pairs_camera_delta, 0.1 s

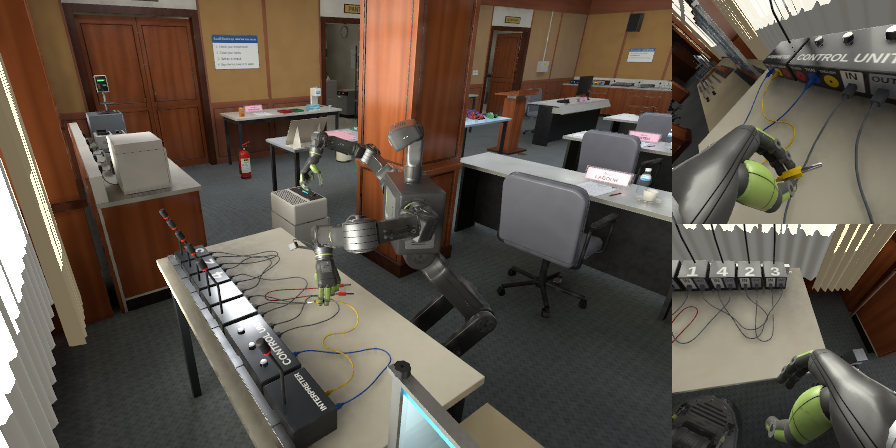R -100 -175 1792, 37 93 4, -93 37 9, 44, tips 15 17 124, 24 76 125, 7 77 125, -10 41 66, -21 39 60. L -46 257 1312, -3 91 41, -23 -40 89, 8, tips 15 -35 124, 24 -57 125, 6 -58 125, -10 -43 56, -22 -42 51. Base. Camera 1642, 0 -91 -40

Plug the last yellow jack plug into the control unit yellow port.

R: position x=+0 y=+0 z=+0 rotation rx=+0.0 ry=+0.0 rz=+0.0 grip=+1 thumb thumb_x=+0 thumb_y=-1 thumb_z=+0 middle middle_x=+0 middle_y=+1 middle_z=+0 ring ring_x=+0 ring_y=+0 ring_z=+0 little little_x=+0 little_y=+0 little_z=+0 | L: position x=-7 y=+25 z=-40 rotation rx=-0.5 ry=-15.8 rz=-7.4 grip=-8 thumb thumb_x=+1 thumb_y=-11 thumb_z=-4 index index_x=-1 index_y=+6 index_z=-2 middle middle_x=+0 middle_y=+4 middle_z=-2 ring ring_x=+0 ring_y=+0 ring_z=+0 little little_x=+0 little_y=+0 little_z=+0 | base forward=+0 left=+0 turn_left=+0.0
